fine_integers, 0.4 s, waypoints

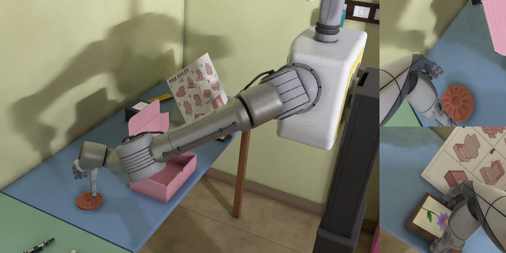R 521 -416 15, 2 0 -100, 100 7 2, 86, tips 10 -1 133, 25 101 136, 6 101 135, -11 101 131. L 724 274 84, 2 -1 -100, -87 49 -2, 104, tips 9 10 133, 25 -112 135, 6 -112 135, -11 -113 131. Base. Camera -143 1184 1051, 39 -77 -51, -88 -48 3
52116,-41625,1483,21298,22915,245,8612,1018,-115,13328,2492,10084,13563,644,10149,13504,-1094,10103,13143,72418,27423,8416,-15766,27054,-302,10370,876,1014,13279,2492,-11236,13451,630,-11243,13498,-1118,-11339,13134,0,0,0

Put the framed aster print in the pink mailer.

52175,-41680,2886,21284,22899,295,6964,1140,3037,13259,2384,8566,13674,653,9334,13514,-1095,9693,13157,72426,27398,8420,-15765,27054,-298,10370,912,1017,13283,2487,-11268,13432,629,-11257,13497,-1115,-11285,13130,0,-4,0
